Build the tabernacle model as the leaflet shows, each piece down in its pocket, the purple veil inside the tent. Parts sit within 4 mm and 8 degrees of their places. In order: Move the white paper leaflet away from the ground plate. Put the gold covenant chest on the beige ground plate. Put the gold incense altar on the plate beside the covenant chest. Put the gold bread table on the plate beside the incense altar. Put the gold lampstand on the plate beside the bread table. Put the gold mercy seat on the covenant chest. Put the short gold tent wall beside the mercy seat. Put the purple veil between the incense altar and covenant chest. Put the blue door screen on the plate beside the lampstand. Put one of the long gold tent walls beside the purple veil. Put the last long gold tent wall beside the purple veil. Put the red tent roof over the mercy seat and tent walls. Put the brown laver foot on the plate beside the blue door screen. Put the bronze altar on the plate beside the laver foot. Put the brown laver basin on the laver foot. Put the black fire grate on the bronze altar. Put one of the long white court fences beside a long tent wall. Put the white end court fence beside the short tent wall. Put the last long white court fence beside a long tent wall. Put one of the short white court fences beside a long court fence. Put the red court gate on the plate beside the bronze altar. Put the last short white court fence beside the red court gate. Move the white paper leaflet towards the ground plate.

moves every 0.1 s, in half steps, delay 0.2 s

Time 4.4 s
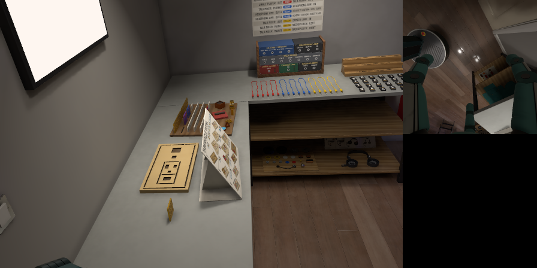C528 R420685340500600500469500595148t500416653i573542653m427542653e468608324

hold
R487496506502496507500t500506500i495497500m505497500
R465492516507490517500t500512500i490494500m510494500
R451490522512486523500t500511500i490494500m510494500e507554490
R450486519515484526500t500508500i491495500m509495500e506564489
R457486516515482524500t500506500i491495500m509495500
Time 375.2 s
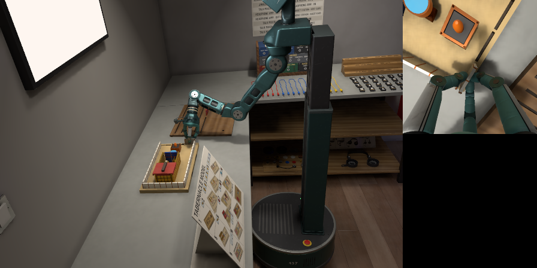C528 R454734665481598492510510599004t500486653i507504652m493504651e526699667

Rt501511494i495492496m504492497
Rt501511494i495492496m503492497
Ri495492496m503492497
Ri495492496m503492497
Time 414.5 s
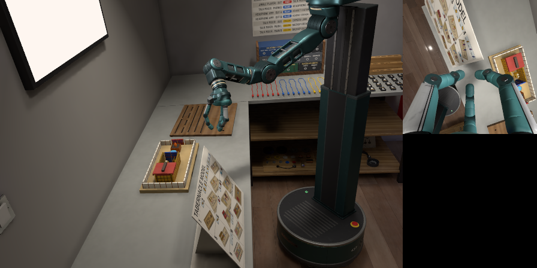C528 R498661557480595475442509581024t500479652i517510652m482510652e553628614

B484499533
R495502502 B489499524
B494499514
R495502502 B499499506
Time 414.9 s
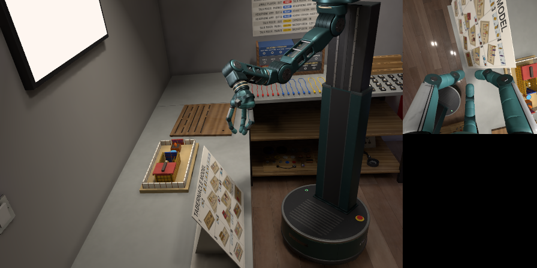C528 R519661545483595472432509573024t500479652i517510652m482510652e568628608

B507499508
B516500516
B525500526
R495506491 B533501535
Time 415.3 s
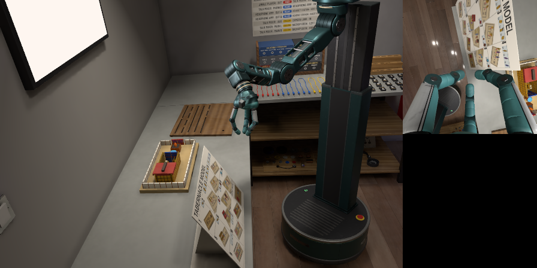C528 R521661542484595472430510571025t500479652i517510652m482510652e570628607

R498506490 B541501543
B548502549
B554503555
B559503559
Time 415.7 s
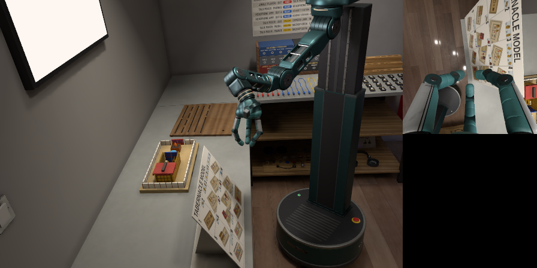C528 R522661519487595470424510564025t500479652i517510652m482510652e565628591

B564504562
B567504566
R502502494 B569505567
B571505568
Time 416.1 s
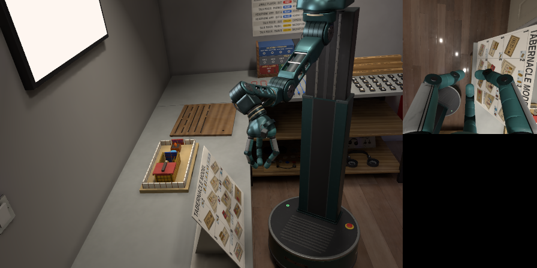C528 R531661480493595468414510549025t500479652i517510652m482510652e560628560

B571505567
B569505565
B567505563
B563504558
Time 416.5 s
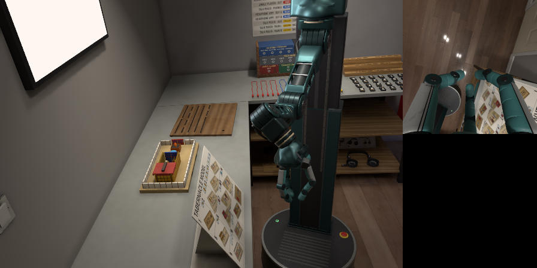C528 R549662438499595468405510531025t500479652i517510652m482510652e562628522

B559504553
B554503548
B547503542
R499496503 B540502536
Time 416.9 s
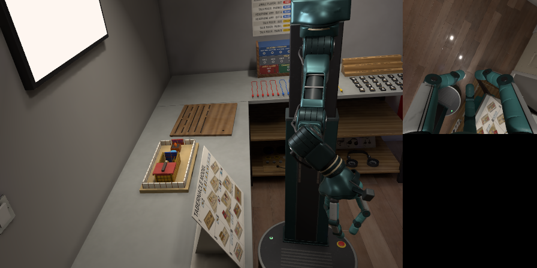C528 R572662404505595468401510513025t500479652i517510652m482510652e570628489

R500496504 B532502529
R499496507 B524501521
R499498507 B515501512
R496496506 B507501505
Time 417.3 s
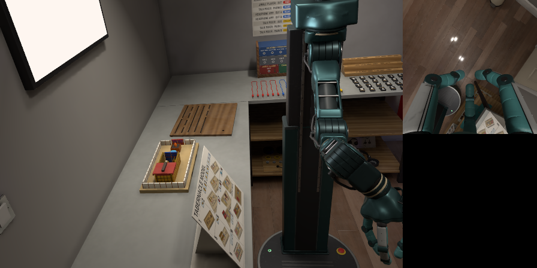C528 R588662386508595469400509503025t500479652i517510652m482510652e578628468

hold
hold
hold
hold
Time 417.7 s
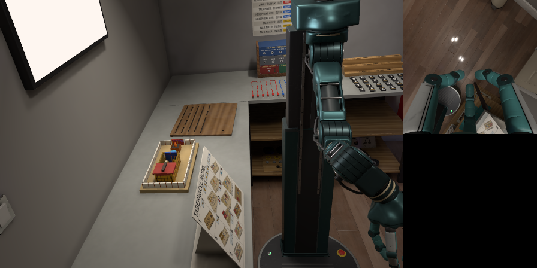C528 R589661383508595469400510502025t500479652i517510652m482510652e579628464

hold
hold
hold
hold
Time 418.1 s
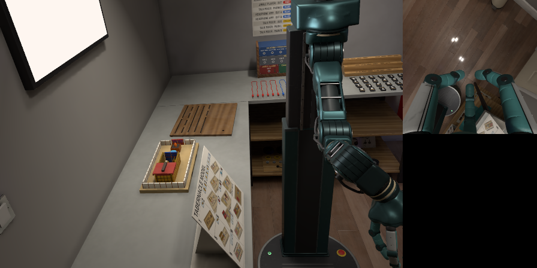C528 R590661383509595469400510502025t500479652i517510652m482510652e579628464

R487500511501506497500t500497500i503502500m498501500 B500500500
R474500521504512494500t500495500i504503500m496502500
R455502534506518489500t500496500
R441500546510524486500
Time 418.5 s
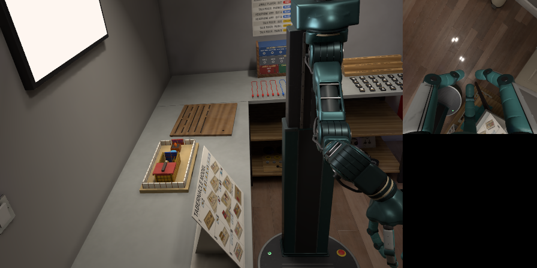C528 R588661385509595469401511505027t500478652i519511652m481511652e579629464

R430500557513528484500
R424500563513532484500
R422500566513532484500
R422500566513532484500
